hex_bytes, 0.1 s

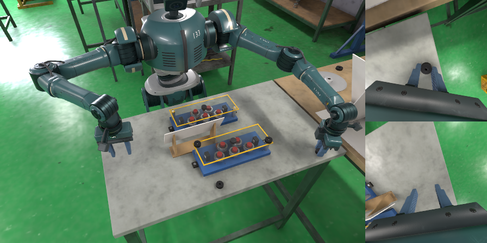R -237 664 501, 1 100 -1, -99 1 -17, 45. L 519 780 576, 1 100 1, -18 1 -98, 26. Base. Camera 1656, -2 72 69, 100 3 0

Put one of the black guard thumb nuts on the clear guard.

8008008008008008009847ED7FA7F38027FB7E6D49800800800
